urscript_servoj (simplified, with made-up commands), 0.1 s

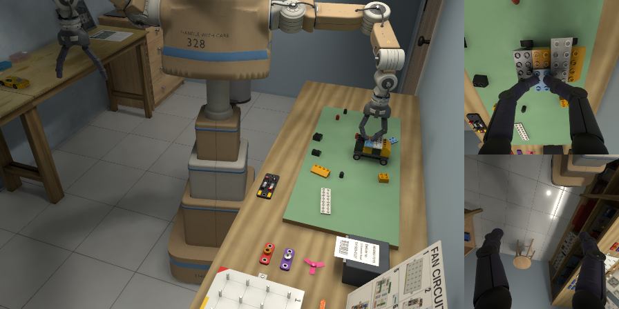R joints -37 147 45 85 -84 42 37, 404 -369 404, 0 0 -100, 0 100 0, 126, tips 0 -74 146, 0 74 147. L joints 61 95 -85 94 -67 2 -15, 203 604 114, -1 -2 -100, 25 97 -2, 6, tips 0 11 146, 0 -12 148. Torso joints 587. Base. Camera 1495 220 892, -82 -9 -57, -11 99 0
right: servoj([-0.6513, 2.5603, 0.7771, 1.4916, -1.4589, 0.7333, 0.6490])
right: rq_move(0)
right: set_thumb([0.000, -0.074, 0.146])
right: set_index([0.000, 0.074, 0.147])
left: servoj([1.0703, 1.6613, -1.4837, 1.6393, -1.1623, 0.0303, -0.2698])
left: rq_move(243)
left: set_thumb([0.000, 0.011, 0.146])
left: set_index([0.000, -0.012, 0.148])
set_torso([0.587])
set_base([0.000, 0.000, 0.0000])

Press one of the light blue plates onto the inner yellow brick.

left: servoj([1.0706, 1.6611, -1.4828, 1.6384, -1.1642, 0.0329, -0.2712])
left: rq_move(255)
left: set_thumb([0.000, -0.008, 0.136])
left: set_index([0.000, 0.018, 0.131])
set_base([0.000, 0.000, 0.0001])
